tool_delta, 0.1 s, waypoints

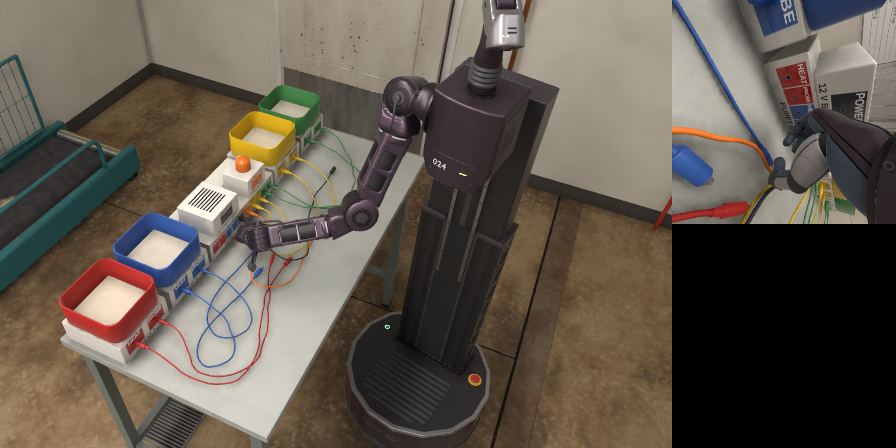R -193 1234 1161, 28 84 47, -86 0 50, 10, tips 14 24 91, 14 55 92, 6 37 62, -8 34 55, -18 33 50. Base. Camera 1262, 3 70 71, 100 -4 0

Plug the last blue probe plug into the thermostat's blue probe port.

R520500516500500501492t500503500i501492500m500500499r500500500l500500499 B500500500
